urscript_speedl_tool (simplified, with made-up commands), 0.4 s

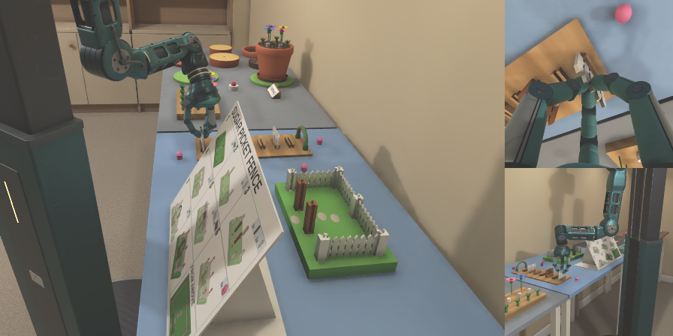R -119 500 1033, 0 100 1, -65 0 76, 3, tips 0 -9 151, 11 6 151, -7 4 151. Base. Camera 559, 3 51 86, 100 -5 0

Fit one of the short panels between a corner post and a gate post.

speedl(in_tool([-0.014, -0.091, -0.146, 0.00, 0.00, 0.00]), a=5)
rq_move(255)
set_thumb([0.000, 0.013, -0.006])
set_index([-0.015, -0.010, -0.010])
set_middle([0.013, -0.007, -0.010])
set_base([0.000, 0.000, 0.000])
